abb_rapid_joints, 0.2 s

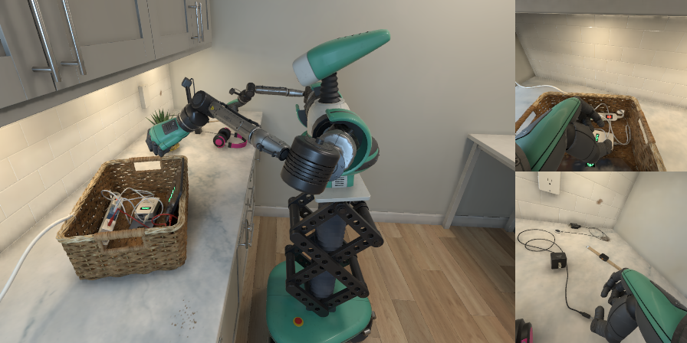R joints 127 99 -118 100 61 -57 61, 484 -575 989, 23 14 -96, 67 -74 5, 8, tips 17 31 106, 18 63 107, 6 44 73, -10 41 65, -21 40 59. L joints 132 70 -109 116 72 -61 100, 558 226 1155, 35 -50 -79, -83 -56 0, 14, tips 15 -26 124, 15 -67 125, 6 -44 74, -10 -41 66, -21 -40 59. Torso joints 257. Base. Camera 220 998 1494, 6 -88 -47, -100 -7 1
T_ROB_R: MoveAbsJ [126.8,99.3,-118.1,99.7,60.9,-57.3,61.4], vmax, fine, tool0;
T_ROB_R: g_MoveTo 7.8;
T_ROB_R: Set_thumb [17.5,30.7,105.7];
T_ROB_R: Set_index [18.1,63.3,107.1];
T_ROB_R: Set_middle [6.4,43.7,73.4];
T_ROB_R: Set_ring [-9.6,40.6,65.5];
T_ROB_R: Set_little [-21.4,39.6,58.7];
T_ROB_L: MoveAbsJ [132.2,69.8,-108.7,116.0,71.8,-60.8,99.8], vmax, fine, tool0;
T_ROB_L: g_MoveTo 13.9;
T_ROB_L: Set_thumb [15.2,-26.4,124.4];
T_ROB_L: Set_index [15.4,-66.9,125.3];
T_ROB_L: Set_middle [6.4,-43.8,74.1];
T_ROB_L: Set_ring [-9.9,-40.5,65.6];
T_ROB_L: Set_little [-21.3,-39.5,59.1];
Set_torso [257.2];
Set_base [0.0,0.0,0.0];

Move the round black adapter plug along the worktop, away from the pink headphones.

T_ROB_R: MoveAbsJ [122.6,99.2,-121.4,98.4,59.7,-49.4,63.2], vmax, fine, tool0;
T_ROB_R: g_MoveTo 9.1;
T_ROB_R: Set_thumb [17.5,29.6,106.6];
T_ROB_R: Set_index [17.1,64.2,108.0];
T_ROB_R: Set_middle [6.4,43.4,74.3];
T_ROB_R: Set_ring [-9.6,40.4,66.3];
T_ROB_R: Set_little [-21.3,39.3,60.0];
T_ROB_L: g_MoveTo 14.0;
T_ROB_L: Set_thumb [15.2,-26.5,124.4];
T_ROB_L: Set_index [15.2,-66.8,125.9];
T_ROB_L: Set_middle [6.3,-43.9,74.3];
T_ROB_L: Set_ring [-9.9,-40.6,65.3];
T_ROB_L: Set_little [-21.0,-39.5,59.1];
Set_base [0.0,-0.1,0.0];
